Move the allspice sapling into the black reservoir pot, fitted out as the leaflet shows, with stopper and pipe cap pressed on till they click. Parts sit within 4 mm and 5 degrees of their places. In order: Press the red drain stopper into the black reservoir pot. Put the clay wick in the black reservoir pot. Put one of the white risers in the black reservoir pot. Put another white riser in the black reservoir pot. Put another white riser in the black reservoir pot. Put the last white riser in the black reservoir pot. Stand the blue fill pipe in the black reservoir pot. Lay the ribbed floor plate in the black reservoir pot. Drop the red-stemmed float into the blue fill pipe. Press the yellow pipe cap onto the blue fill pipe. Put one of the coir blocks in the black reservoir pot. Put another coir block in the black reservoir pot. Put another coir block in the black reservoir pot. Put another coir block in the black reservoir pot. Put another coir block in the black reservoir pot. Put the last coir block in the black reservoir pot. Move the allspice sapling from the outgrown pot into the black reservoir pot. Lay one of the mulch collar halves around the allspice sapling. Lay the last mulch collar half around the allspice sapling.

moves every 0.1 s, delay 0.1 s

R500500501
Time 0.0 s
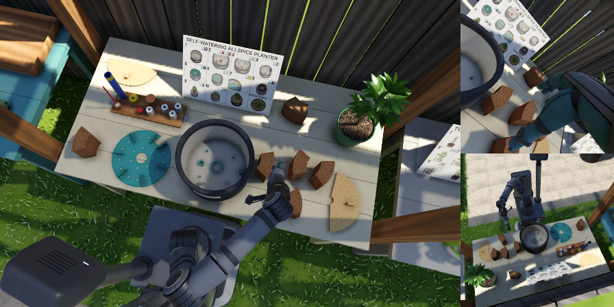C573 R533758304500600500523500597081t513490603i518589604m503590605e472714226

R500497501
R500490501e500491500
R501481501e500482500
R501472501e500474501
R501469501e500472501
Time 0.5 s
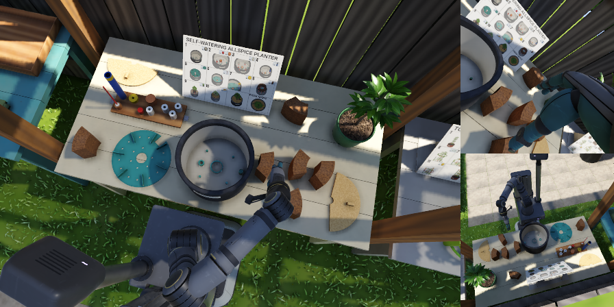C573 R533754304500600500523500597081t513490603i518589604m503590605e472710226

R500469501e500472501
R500472501e500473500
R500478501e500474499
Re500480499
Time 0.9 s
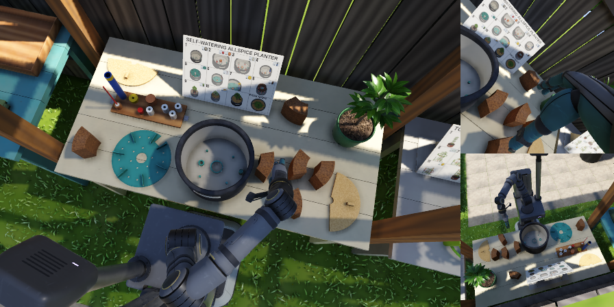C573 R533744304500600500523500597081t513490603i518589604m503590605e472701226

hold
hold
R501499501
hold
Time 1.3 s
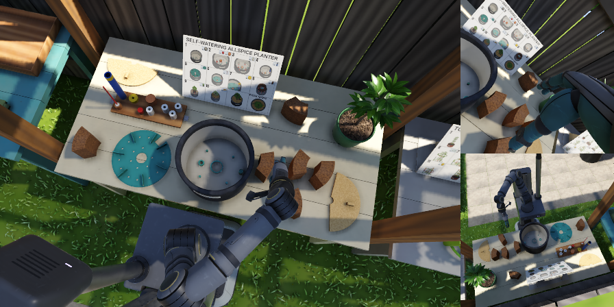C573 R533742304500600500523500597081t513490603i518589604m503590605e472698226

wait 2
B500503500
B498511500
R499499501 B496523501
B495535501
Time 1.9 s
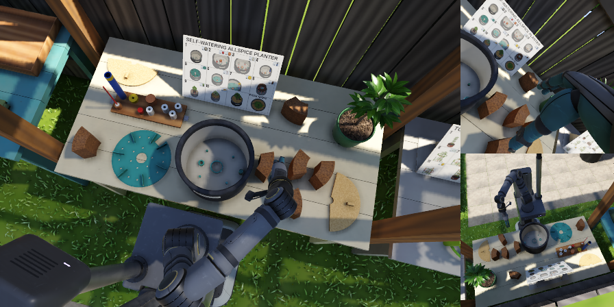C573 R529742305500600500523500597081t513490603i518589604m503590605e467698226

B494545501
B492554501
B490561501
B490565502
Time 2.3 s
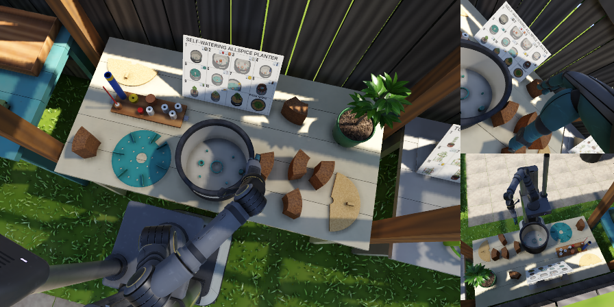C573 R507742307500600500522500597081t513490603i518589604m503590605e446698228

B490567502
B490566502
B491563501
B492557501
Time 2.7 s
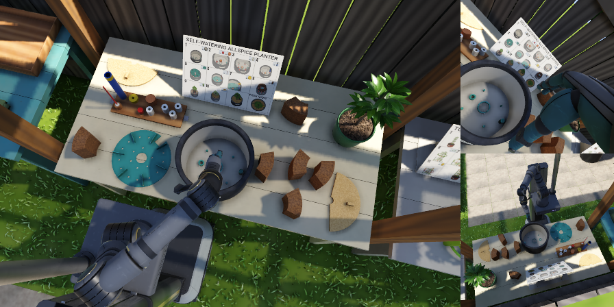C573 R478741309500600500522500598081t513490603i518589604m503590605e418698230

B493550501
B494540501
B495529501
B497516500
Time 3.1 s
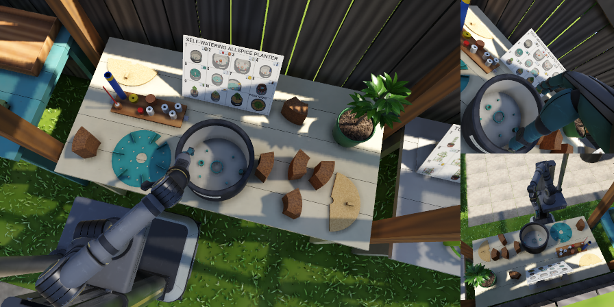C573 R460741311501600500522500598081t513490603i518589604m503590605e401698232

hold
hold
hold
hold
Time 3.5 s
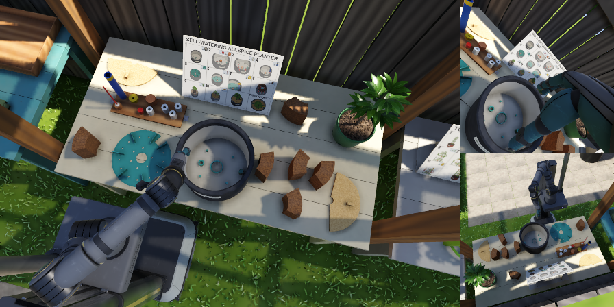C573 R460741311500600500522500598081t513490603i518589604m503590605e399698232

R489508509t500502501i500498501m500498500
R478518519500499500500t500507501i500493501m500492500
R465529529500496500500t500511501i500489501m500488500
R458535535499494500500t500512500i500488500m500488500
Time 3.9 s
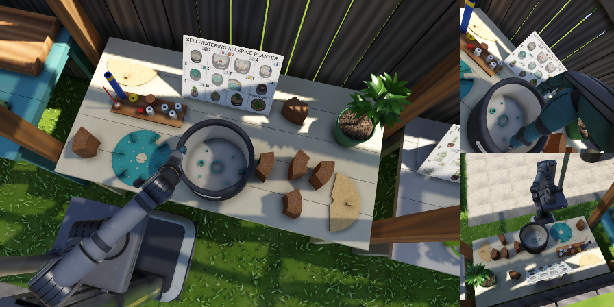C573 R454746315500600500521500598074t513496605i518582606m503583605e398698232

R453538538499491500500t500512500i500489500m500488500
R452539539499490500500t500512500i500489500m500488500
R452539539500489501500t500506500i500497500m500498500
R452540540500488501500t501519498i500488499m500494499
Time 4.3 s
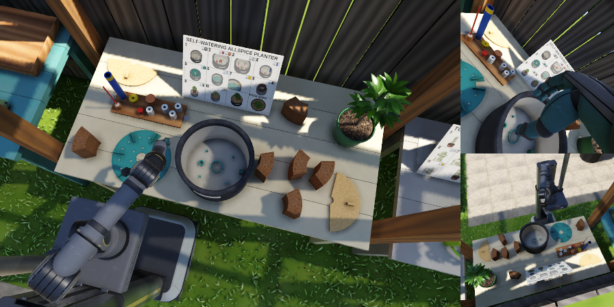C573 R438759327501600499510501599048t513509605i518569606m503570605e399696236

R454540541499488501500t500503500i500497500m500496500
R456540543499488500500t500511499i500492499m500494499
R458541546499488500500t499495500i500501500m500498500
R461541547499488501500t500496500
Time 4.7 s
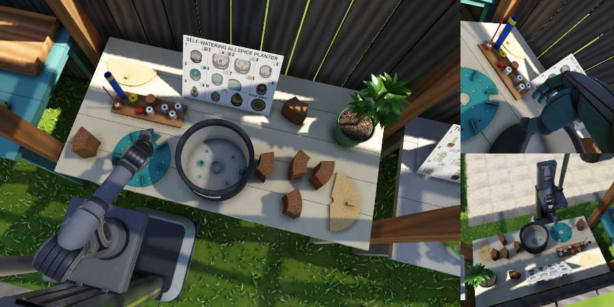C573 R423772341500600497496503600033t513518604i518563605m503565605e401693250

R467537546500489500500
R473532545501490499500
R476529546502491498500i500501500
R476532551502490499500
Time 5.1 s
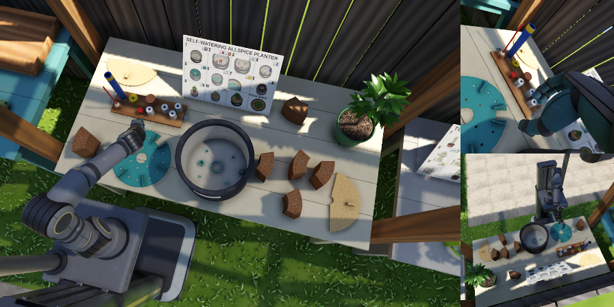C573 R412784355501600496484504599040t513513604i518565605m503566605e386694275

R476537555501489500500
R477540558500488500500
R478541559500488500500
R479540560500488501500
